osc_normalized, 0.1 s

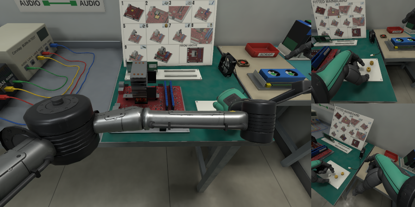R 539 -416 174, -1 42 -91, 98 17 7, 72, tips 15 -12 123, 16 105 124, 6 44 74, -10 40 66, -22 39 59. L 501 -267 48, 24 -52 -82, -95 -30 -9, 18, tips 15 -23 124, 15 -70 125, 6 -44 74, -10 -40 66, -21 -39 60. Base. Camera 190 -3 402, 70 -2 -72, -2 -100 0

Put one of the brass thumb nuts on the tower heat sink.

[0.000, 0.000, 0.000, 0.000, 0.000, 0.000, -0.49, 0.000, 0.000, 0.000, 0.000, 0.000, 0.000, 0.000, 0.000, 0.000, 0.000, 0.000, 0.000, 0.000, 0.000, 0.000, -0.002, -0.004, -0.004, 0.000, 0.000, 0.000, 0.62, 0.000, 0.000, 0.000, 0.000, 0.000, 0.000, 0.000, 0.000, 0.000, 0.000, 0.000, 0.000, 0.000, 0.000, 0.000, 0.000, 0.000, 0.000]
